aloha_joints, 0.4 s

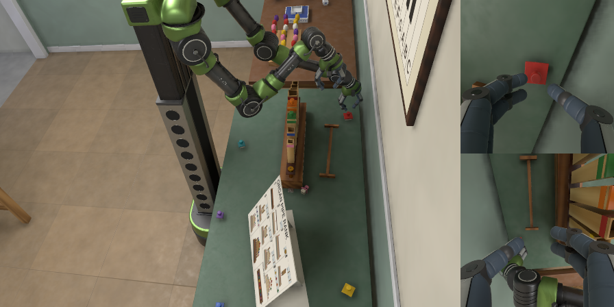R joints -30 20 108 -18 -93 -157, 544 5 382, -3 -1 -100, -100 0 3, 34, tips 0 -26 145, 12 25 146, -12 25 147. L joints -4 24 50 -16 -35 -156, 658 195 82, 1 0 -100, 98 17 1, 26, tips 0 22 146, 12 -21 147, -12 -20 146. Torso joints 783. Base. Camera 495 -1275 1481, -21 62 -76, 98 16 -14
[-0.074, 0.418, 0.870, -0.275, -0.615, -2.722, 0.20, 0.000, 0.022, 0.146, 0.012, -0.021, 0.147, -0.012, -0.020, 0.146, -0.520, 0.349, 1.891, -0.320, -1.631, -2.747, 0.27, 0.000, -0.026, 0.145, 0.012, 0.025, 0.146, -0.012, 0.025, 0.147, 0.783, 0.000, 0.000, 0.000]

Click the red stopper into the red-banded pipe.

[-0.076, 0.455, 0.754, -0.312, -0.540, -2.678, 0.20, 0.000, 0.022, 0.145, 0.012, -0.021, 0.146, -0.012, -0.021, 0.146, -0.482, 0.325, 1.911, -0.330, -1.642, -2.728, 0.27, 0.000, -0.026, 0.145, 0.012, 0.026, 0.146, -0.012, 0.026, 0.146, 0.783, 0.000, 0.000, 0.000]
